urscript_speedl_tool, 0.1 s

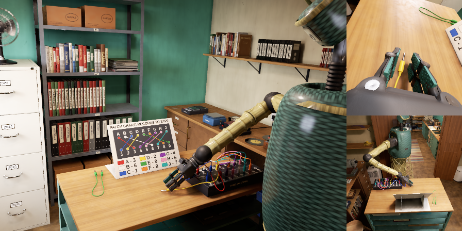R 20 714 1311, -72 65 -23, -30 0 95, 31. Camera 1575, 1 26 97, 100 -5 0

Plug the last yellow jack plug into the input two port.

speedl(in_tool([-0.018, -0.002, 0.016, 0.00, 0.00, 0.00]), a=5)
rq_move(185)
